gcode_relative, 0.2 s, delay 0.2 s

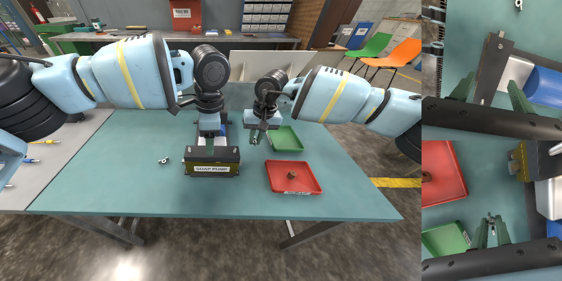R 591 -165 66, 0 0 -100, 7 100 -1, 16. L 516 4 135, 0 0 -100, 100 4 0, 65. Base. Head 0 45. Camera 219 0 438, 71 0 -71, 0 -100 0

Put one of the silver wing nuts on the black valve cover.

T1 G91 G1 X-18.2 Y19.2 Z29.5 A0.1 B0.1 C0.9 S0.4
T2 G91 G1 X6.2 Y45.9 Z-0.9 A0.0 B0.1 C6.2 S64.8
